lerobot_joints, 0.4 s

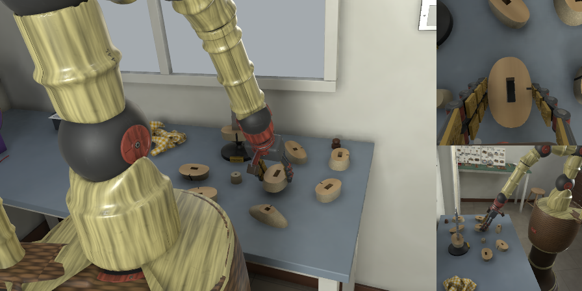R joints 24 -6 90 71 131 5 -136, 542 -204 49, 46 -13 -88, -29 -96 -1, 68. Torso joints 299. Base. Camera -430 -268 692, 86 20 -48, 16 -98 -11
{"j1.pos": 23.7, "j2.pos": -5.6, "j3.pos": 90.1, "j4.pos": 70.5, "j5.pos": 130.6, "j6.pos": 5.1, "j7.pos": -136.1, "grip.pos": 52, "t1.pos": 299.1, "forward.pos": 0.0, "left.pos": 0.0, "turn_left.pos": 0.0}

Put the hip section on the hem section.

{"j1.pos": 16.8, "j2.pos": -12.2, "j3.pos": 82.9, "j4.pos": 76.3, "j5.pos": 134.6, "j6.pos": -6.7, "j7.pos": -124.2, "grip.pos": 35, "t1.pos": 299.1, "forward.pos": 0.2, "left.pos": -0.1, "turn_left.pos": 0.0}
